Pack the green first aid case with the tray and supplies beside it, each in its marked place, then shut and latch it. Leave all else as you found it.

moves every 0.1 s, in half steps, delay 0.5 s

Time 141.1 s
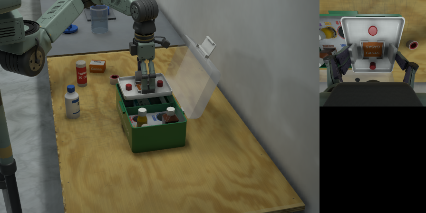C531 R489690603500600500475500597108e432637673

R498510502
R500510502
R500510500
R500510498
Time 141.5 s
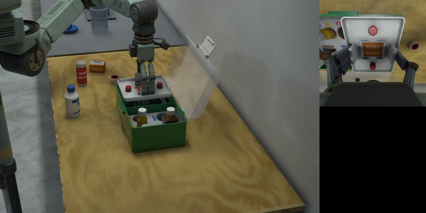C531 R489692602500600499475501597108e432638673

R500510498
R500510500
R500510500
R500510500
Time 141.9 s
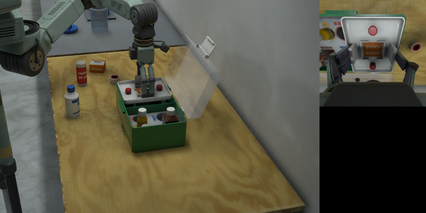C531 R489694603500600499475501597108e432639674

R500512500
R500512500
R500510500
R500508500
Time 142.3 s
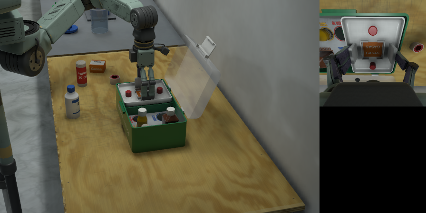C531 R489696602500600499475501597108e433640674

R500510500
R500512500
R500512500
R500508500
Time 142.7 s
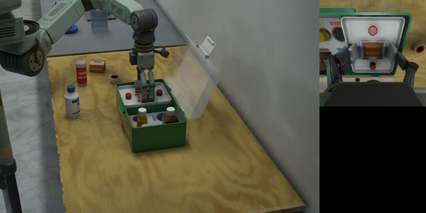C531 R489699602500600499475501597108e433641674

hold
R500500500
hold
hold
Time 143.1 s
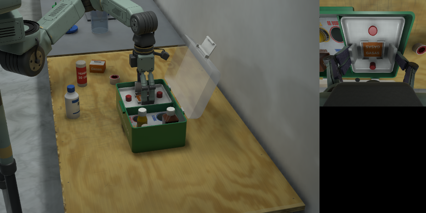C531 R489701602500600499475501597108e433641674

hold
hold
hold
R500500500500500500510
R500500500500500500505
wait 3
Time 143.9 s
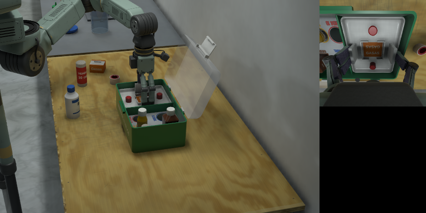C531 R489702602500600499475501597108e433641674

hold
R500476502
R499450508500500500460
R494436531500506500500
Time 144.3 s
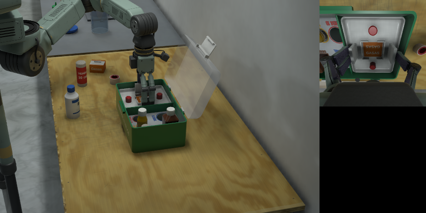C531 R489702602500600499475501597113e433641674

R490438559500514500500
R487450587500520500500
R485462603500524502500
R484478613502526502500
R483492615502526500500
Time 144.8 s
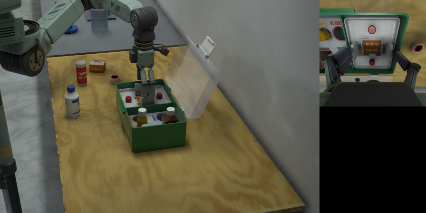C531 R489693605500600499477501597107e430638675

R483504617502526500500e428522527
R484514613502524500500e429510519
R485530599502522500500e439516517
R490542579502518500500
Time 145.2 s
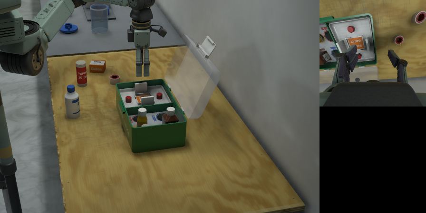C531 R486685625500600499493501600073e417641682

R494542548502512500500
R497534522
R499518504
hold
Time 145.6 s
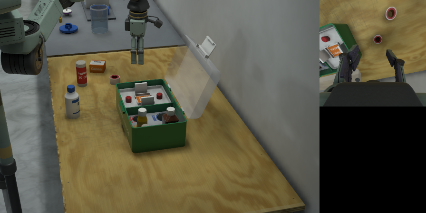C531 R482688648500600499510501600073e402645686

hold
hold
B496501501
B485504504
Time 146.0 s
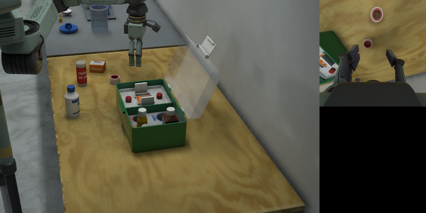C531 R481695654500600500515500599073e399650688

B469508508
B455512511
B446514512
B446514512
B453512511
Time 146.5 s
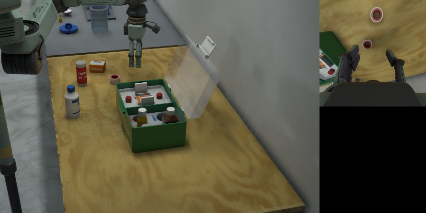C531 R479695654500600500515500599073e397649688

B467509508
B485505504
hold
hold
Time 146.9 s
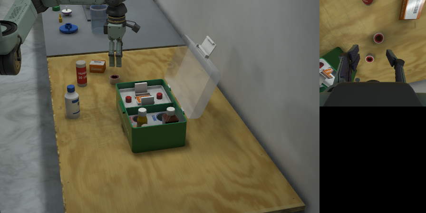C531 R456695654500600500511500599073e373649685

hold
hold
hold
hold
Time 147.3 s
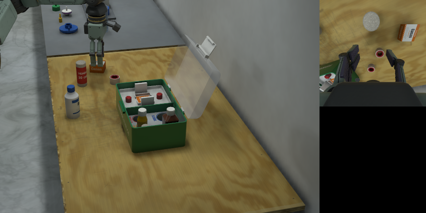C531 R445694654500600500510500600073e362650684

R496494524
R491490549
R486490579e460476495
R483496596e456476494
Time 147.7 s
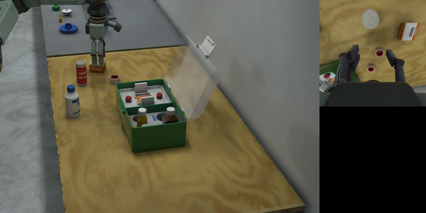C531 R446695654500600500510500600073e362649684

R479504604
R477518604
R481534584
R482544564
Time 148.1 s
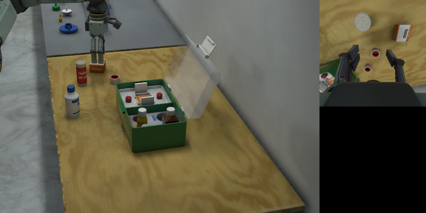C531 R445693663500600500510500600073e358648684

R492542535
R495532515
R500516502
R500506500
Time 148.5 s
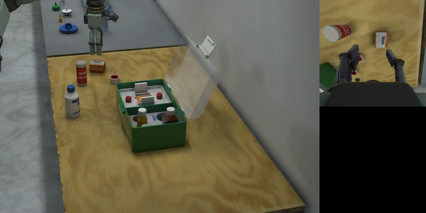C531 R440696684500600500510500600073e351650684

hold
hold
hold
R498518500
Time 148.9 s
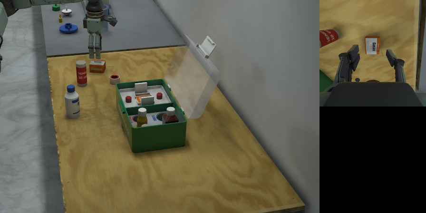C531 R439703688500600500510500600073e349653684

R498536500
R498548500
R500548498500500500485
R500540498
R500526500
R500512500
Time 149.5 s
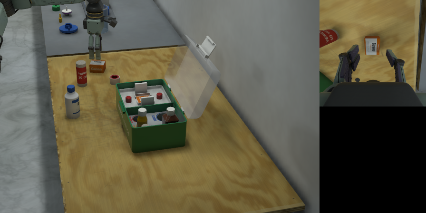C531 R439705688500600500510500600073e349655685

hold
hold
R500500500500500500490
hold
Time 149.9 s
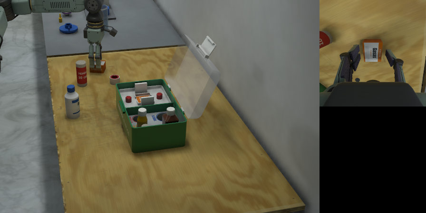C531 R439714688500600500510500600062e349659685

hold
hold
hold
hold
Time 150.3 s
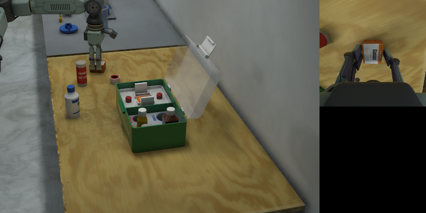C531 R439715688500600500510500600056e349659685

R503476496
R506450487500504500500
R521434463500512500500
R535434439500522500500
R547440421500532500500
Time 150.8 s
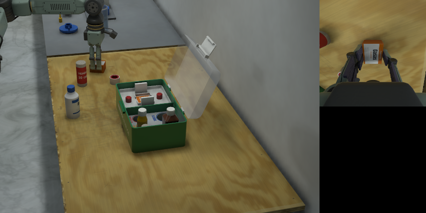C531 R439715688500600500510500600049e349659685

R550450412500536500500
R553458408498538500500
R553462408498538500500
R555464408500540500500
